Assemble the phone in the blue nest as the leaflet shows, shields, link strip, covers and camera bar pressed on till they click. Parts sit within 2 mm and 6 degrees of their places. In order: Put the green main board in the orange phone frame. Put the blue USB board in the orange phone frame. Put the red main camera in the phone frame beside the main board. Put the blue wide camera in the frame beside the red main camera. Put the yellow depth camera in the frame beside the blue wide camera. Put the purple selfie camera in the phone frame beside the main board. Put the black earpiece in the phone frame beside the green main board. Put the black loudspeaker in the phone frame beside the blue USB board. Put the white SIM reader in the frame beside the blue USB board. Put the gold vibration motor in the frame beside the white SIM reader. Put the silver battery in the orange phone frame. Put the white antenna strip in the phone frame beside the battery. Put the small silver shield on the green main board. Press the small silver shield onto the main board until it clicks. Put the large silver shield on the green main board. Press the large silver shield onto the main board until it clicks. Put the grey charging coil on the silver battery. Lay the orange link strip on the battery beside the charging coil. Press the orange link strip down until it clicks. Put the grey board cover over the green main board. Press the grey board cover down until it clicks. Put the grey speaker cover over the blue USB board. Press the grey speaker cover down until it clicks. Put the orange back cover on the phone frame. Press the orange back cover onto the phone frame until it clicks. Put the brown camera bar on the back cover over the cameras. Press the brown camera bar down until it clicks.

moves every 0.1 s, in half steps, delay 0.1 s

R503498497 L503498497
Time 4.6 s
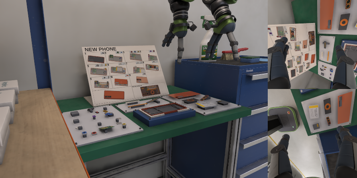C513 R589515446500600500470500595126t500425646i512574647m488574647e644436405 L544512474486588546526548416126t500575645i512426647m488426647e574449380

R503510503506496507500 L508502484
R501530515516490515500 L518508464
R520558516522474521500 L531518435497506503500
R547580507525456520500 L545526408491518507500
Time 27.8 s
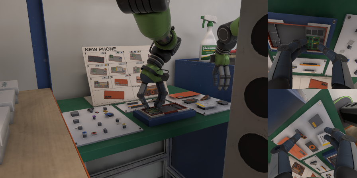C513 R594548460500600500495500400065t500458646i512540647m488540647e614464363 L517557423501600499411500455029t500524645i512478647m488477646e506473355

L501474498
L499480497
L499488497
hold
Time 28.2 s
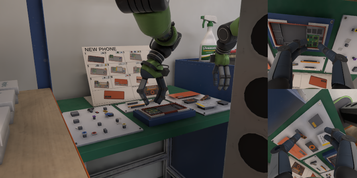C513 R594548460500600500495500400065t500458646i512540647m488540647e614464363 L517553423501600499411501455028t500524645i512478647m488478646e506473353

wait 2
Li500499500m500499500
Lt500507503i500492503m500492503
Lt500524505i500476505m500476505
Lt500541503i500464503m500459503
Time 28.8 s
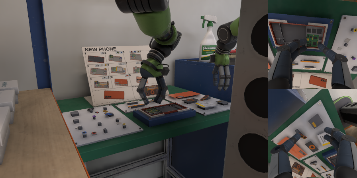C513 R594548460500600500495500400065t500458646i512540647m488540647e614464363 L517553423501600499411500455036t500527647i512474648m488474648e506473353

Lt500541498i500457497m500458498
Lt500530495i500468495m500469495
hold
hold
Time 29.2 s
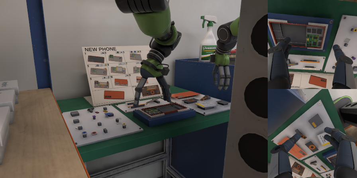C513 R594548460500600500495500400065t500458646i512540647m488540647e614464363 L517553423501600499411500455124t500571647i512430648m488430648e506473353

Lm500498499
L498500499t500497500i500504500m500504500
L487504500500502500500t500488500i500512500m500512500
L475512499500504500500
L460516500502518501500t500490499i500511499m500510499
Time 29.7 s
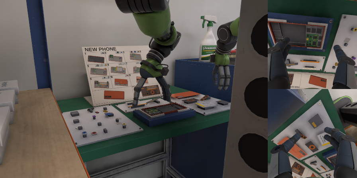C513 R594548460500600500495500400065t500458646i512540647m488540647e614464363 L516553423501600499411500455116t500567646i512435647m488434647e506473353

L451516501502532501500t500490499i500511499m500510499
L449510500504546501500t500489500i500511500m500511500
L452506501504554501500t500488500i500512500m500512500
L458504499503558503500t500488499i500513497m500512498
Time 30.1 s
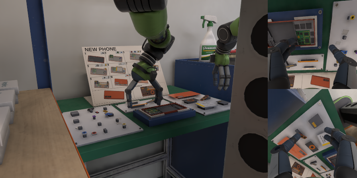C513 R594548460500600500495500400065t500458646i512540647m488540647e614464363 L510556423501600499405501468094t500556645i512446646m488445647e505473350

L462502499503560503500t500489495i500512493m500512494
L465502497503560503500t500488489i500513486m500513488
L466502500503560503500t500487485i500512487m500513486
L468500501503560503500t500488489i500511491m500511490
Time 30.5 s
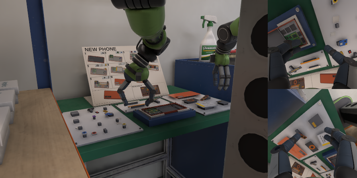C513 R594548460500600500495500400065t500458646i512540647m488540647e614464363 L502556423500600500400500506058t500539639i512465637m488464638e504473343

L468500499503560503500t500489494i500510497m500510495
L468500499503560503500t500490498i500510499m500509498
L467500498503560503500t500489499i500512499m500513499
L465500502503560503500t500498499i500501499m500502499
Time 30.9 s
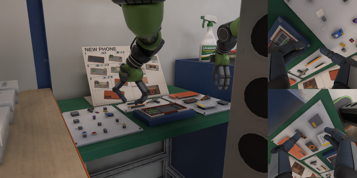C513 R594548460500600500495500400065t500458646i512540647m488540647e614464363 L497557424499600501408499539032t500526630i512477631m488476631e504472336

L463500501503560503500t500496498i500503499m500503499
L460500500502560505500t500495500i500504500m500504500
L453500500502558505500t500495500i500504500m500504500
L446498501503548503500t500496501i500504501m500504501
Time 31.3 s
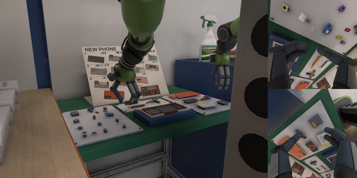C513 R594548460500600500495500400065t500458646i512540647m488540647e614464363 L491557424498600502427497568021t500520629i512482630m488482630e506471331

L442498502503536503500t500499500i500501500m500501500
L446498501503522503500t500497498i500503499m500503499
L455500500t500499500i500501500m500501500
L470506500t500497499i500502499m500502499
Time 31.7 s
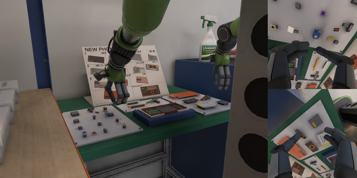C513 R594548460500600500495500400065t500458646i512540647m488540647e614464363 L482557424497600504442495581015t500516628i512485630m488484630e510470329

L485510501t500500501i500500501m500500501
L496510500
L500508500
hold
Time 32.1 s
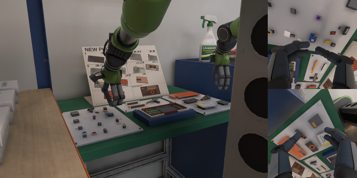C513 R594548460500600500495500400065t500458646i512540647m488540647e614464363 L479558425497600504442495582014t500516629i512485631m488485631e512471331

hold
hold
L501520498
L501536498
L501542498
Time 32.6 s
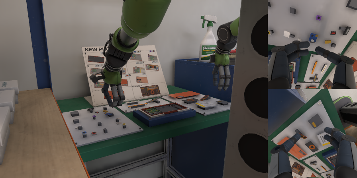C513 R594548460500600500495500400065t500458646i512540647m488540647e614464363 L479559424497600504442494582014t500516629i512485631m488485631e511471331

L500536500
L499526502
L500518500
L500510500
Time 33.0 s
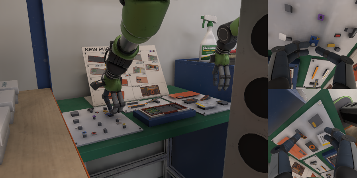C513 R594548460500600500495500400065t500458646i512540647m488540647e614464363 L479565424497600504442495582014t500516629i512485631m488485631e511471334

hold
hold
hold
Lt500498501i500503500m500503500
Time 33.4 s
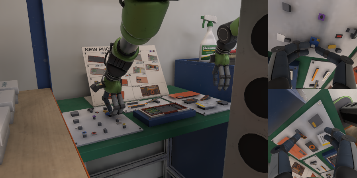C513 R594548460500600500495500400065t500458646i512540647m488540647e614464363 L479567425497600504442494582014t500516629i512485631m488485631e511471334

Lt500495501i500505500m500505500
Lt500495500i500505500m500505500
Lt500494500i500505500m500505500
L501502498t500494499i500505500m500505500
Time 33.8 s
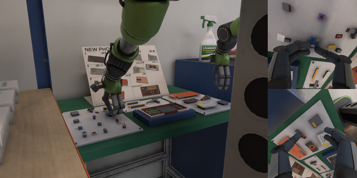C513 R594548460500600500495500400065t500458646i512540647m488540647e614464363 L479567425497600505442494582007t500513630i512489631m488488631e511472334

Lt500499499i500501500m500505500
Lt500497498m500501499
Lt500496497i500503499m500500499
Li500502499
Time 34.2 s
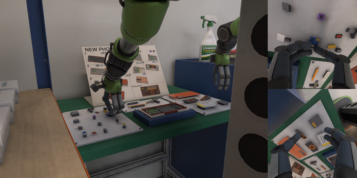C513 R594548460500600500495500400065t500458646i512540647m488540647e614464363 L479567425497600505442494582004t500512631i512490631m488493630e511472334

L501498498
L501492498
L501486498
L501478498
L501470498
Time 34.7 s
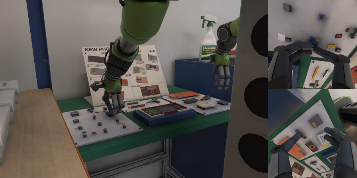C513 R594548460500600500495500400065t500458646i512540647m488540647e614464363 L479566425497600504442495582003t500511630i512489631m488493630e511471334

L501466498
L500468500
L500476500
L500484500498500499500
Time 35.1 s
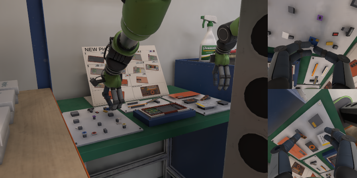C513 R594548460500600500495500400065t500458646i512540647m488540647e614464363 L479561424497600505442494582003t500510630i512489631m488493630e511471332

hold
hold
hold
L520490503
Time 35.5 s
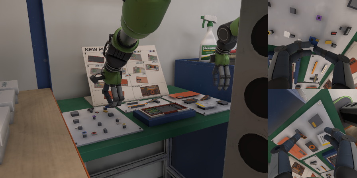C513 R594548460500600500495500400065t500458646i512540647m488540647e614464363 L479559424497600504442495582003t500510630i512489631m488493630e511471331

L545482506500498500500
L579480512
L607482517500496500500
L631488521500492500500
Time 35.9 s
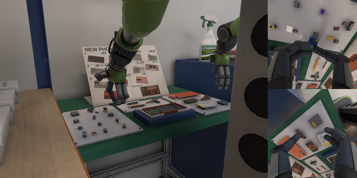C513 R594548460500600500495500400065t500458646i512540647m488540647e614464363 L485557425497600504442495581003t500510630i512489631m488493630e509471330

L644492526501490498500
L652496527501488498500
L656498529501488498500
L658500527501488498500
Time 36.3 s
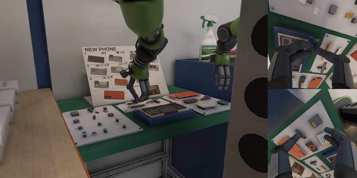C513 R594548460500600500495500400065t500458646i512540647m488540647e614464363 L507555429496600504438495578003t500510630i512489631m488493630e501472334

L655502526501488498500
L643506524
L625508519
L599512516
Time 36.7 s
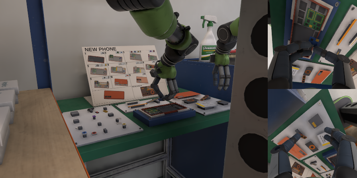C513 R594548460500600500495500400065t500458646i512540647m488540647e614464363 L532556434496600505433494574003t500510630i512489631m488493630e503473348

L573516510
L543518505
L520518503
L506514500
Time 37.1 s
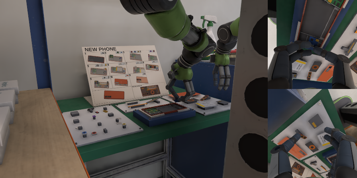C513 R595548460500600500495500400065t500458646i512540647m488540647e614464363 L546558436496600504433494574003t500510630i512489631m488493630e509473357

hold
L498504499
hold
hold
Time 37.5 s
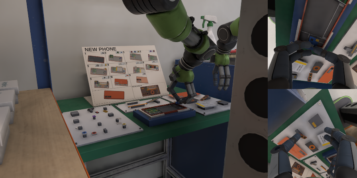C513 R594548460500600500495500400065t500458646i512540647m488540647e614464363 L547560436497600504433495574003t500510630i512489631m488493630e510473358

hold
L501506498
L500510496499500502500
L500514496
L500512496
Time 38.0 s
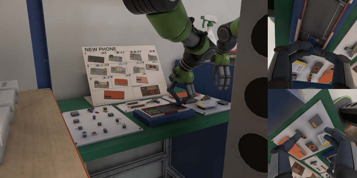C513 R595548460500600500495500400065t500458646i512540647m488540647e614464363 L546561436497600504433495574003t500510630i512489631m488493630e511473359

L501508498
hold
L500502500
hold
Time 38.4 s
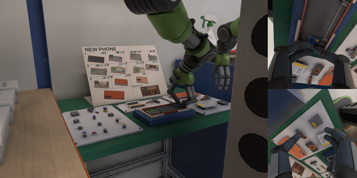C513 R595548460500600500495500400065t500458646i512540647m488540647e614464363 L546563436496600504433495574003t500510629i512488632m488493630e511473359

hold
Li500504498
Lt500500499i500501498m500497500
Lt500506500i500496499m500492500
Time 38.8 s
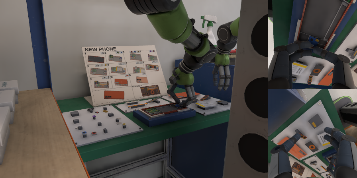C513 R594548460500600500495500400065t500458646i512540647m488540647e614464363 L546563436496600504433495574003t500510629i512488632m488493630e511473359

Lt500510500i500493499m500489500
Lt500510501i500493500
Lt500508501
L499500497t500506501
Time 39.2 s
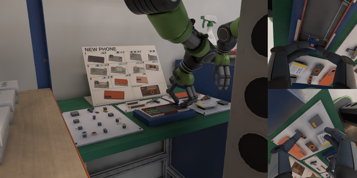C513 R595548460500600500495500400065t500458646i512540647m488540647e614464363 L547563436496600504433495574017t500518629i512483631m488483630e511473359

hold
hold
L500496500t500498500
L500490500
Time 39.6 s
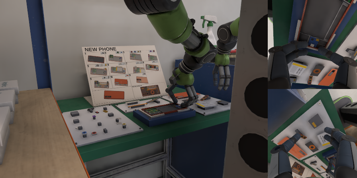C513 R595548460500600500495500400065t500458646i512540647m488540647e614464363 L546563436496600504433495574025t500523630i512481631m488481630e511473359

L500482500
L499476497
L499474497
L501476498
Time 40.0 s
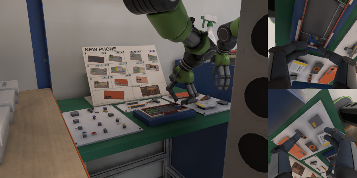C513 R595548460500600500495500400065t500458646i512540647m488540647e614464363 L546560436496600504433495574022t500521630i512481631m488481630e511473359

L501482498
L501488498
hold
L498496499
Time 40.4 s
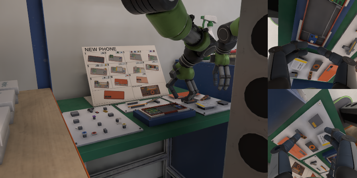C513 R595548460500600500495500400065t500458646i512540647m488540647e614464363 L547557436496600504433495574022t500521630i512481631m488481630e510473357

hold
hold
hold
L497504497492500493500
L494510493484500485500
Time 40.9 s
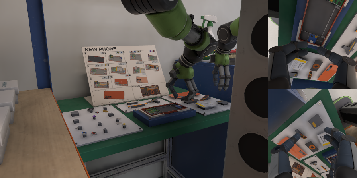C513 R595548460500600500495500400065t500458646i512540647m488540647e614464363 L546557436496600504433495574022t500521630i512481631m488481630e510473357

L492512493481500482500
L492512493481500482500
L492514493483500483500
L492516493485500484500
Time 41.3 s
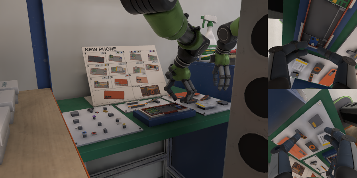C513 R595548460500600500495500400065t500458646i512540647m488540647e614464363 L546559435504600494433507574022t500521630i512481631m488481630e509473358

L494518493
L498518495494500493500
L499514497
L501510498
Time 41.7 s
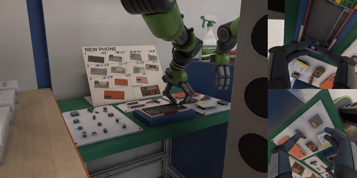C513 R594548460500600500495500400065t500458646i512540647m488540647e614464363 L545562434512598487434517573022t500521630i512481631m488481630e509473358

hold
L501502496
L502500494
L503500493
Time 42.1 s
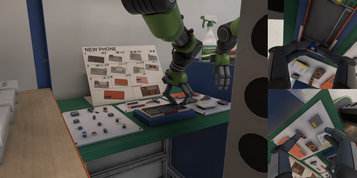C513 R594548460500600500495500400065t500458646i512540647m488540647e614464363 L545563433512598487434518573022t500520629i512481631m488481630e509473359

hold
L502500494
hold
hold
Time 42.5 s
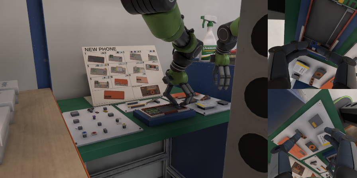C513 R594548460500600500495500400065t500458646i512540647m488540647e614464363 L545563433512598487434518573022t500520629i512481631m488481630e509473358

L501496498
L499492497
L496480505
L494472511
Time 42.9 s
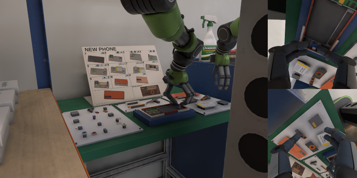C513 R595548460500600500495500400065t500458646i512540647m488540647e614464363 L545562432512598487434518573022t500521630i512481631m488481630e509473358

L493472514
L493476514
hold
L498490506
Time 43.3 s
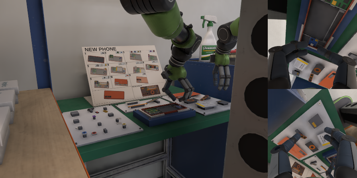C513 R594548460500600500495500400065t500458646i512540647m488540647e614464363 L544558435512598487434518573022t500521630i512481631m488481630e509473358

hold
hold
hold
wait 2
L480500486500498500500t500499500i500501500
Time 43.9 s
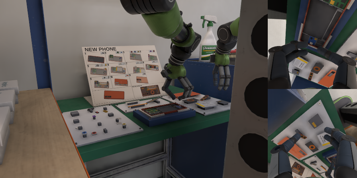C513 R594548460500600500495500400065t500458646i512540647m488540647e614464363 L544557435512598487434518573022t500521630i512481631m488481630e509473358

L457498471499494502500
L430498453499476504500
L414498440497456507500
L411500437496434511500
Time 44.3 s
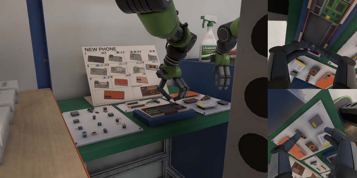C513 R595548460500600500495500400065t500458646i512540647m488540647e614464363 L539557432512598487431518570021t500520629i512482631m488481630e506473354

L415500441494418515500
L425498449494408515500
L434500454492406516500
L440500460493404514500
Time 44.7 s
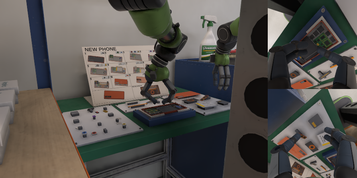C513 R594548460500600500495500400065t500458646i512540647m488540647e614464363 L523557421510599490405513529021t500520629i512482631m488481630e503473347

L444500462493404514500
L446498463494404515500
L446498463494404515500
L446498463497406514500
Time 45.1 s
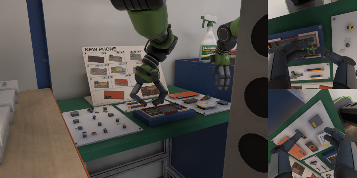C513 R594548460500600500495500400065t500458646i512540647m488540647e614464363 L514557415508599491403506474021t500520629i512482631m488481630e504473346

L448500463500406511500
L448498461507406509500
L448498461512406509500
L447498459514406507500
